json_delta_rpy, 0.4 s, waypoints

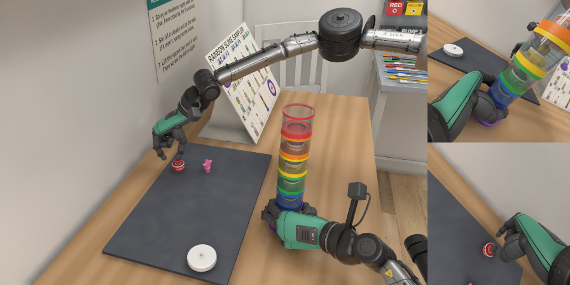R 728 -281 54, 1 0 -100, 100 0 1, 12, tips 13 28 124, 15 65 126, 6 43 73, -10 40 66, -21 39 60. L 442 -114 39, 9 -93 -36, -99 -10 1, 39, tips 15 -16 124, 23 -68 125, 7 -72 125, -10 -44 55, -22 -42 51. Base. Camera 536 456 558, 9 -84 -53, -100 -7 -4

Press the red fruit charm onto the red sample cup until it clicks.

{"right": {"position": {"x": -0.2, "y": -3.2, "z": -15.6}, "rotation": {"roll": -0.2, "pitch": 0.3, "yaw": 0.0}, "grip": 0.09, "thumb": {"thumb_x": 3.5, "thumb_y": 2.4, "thumb_z": 0.6}, "index": {"index_x": -0.2, "index_y": -1.1, "index_z": -0.1}, "middle": {"middle_x": -0.2, "middle_y": 0.2, "middle_z": 0.3}, "ring": {"ring_x": -0.1, "ring_y": 0.0, "ring_z": 0.0}, "little": {"little_x": -0.3, "little_y": 0.4, "little_z": -0.7}}, "left": {"position": {"x": 2.8, "y": -1.2, "z": -0.5}, "rotation": {"roll": -0.1, "pitch": 0.3, "yaw": 0.1}, "grip": 0.25, "thumb": {"thumb_x": 0.4, "thumb_y": -34.9, "thumb_z": -10.0}, "index": {"index_x": -1.9, "index_y": 16.5, "index_z": -5.4}, "middle": {"middle_x": -1.4, "middle_y": 15.9, "middle_z": -5.1}, "ring": {"ring_x": -0.1, "ring_y": 0.4, "ring_z": -0.1}, "little": {"little_x": 0.4, "little_y": 0.0, "little_z": 0.1}}}
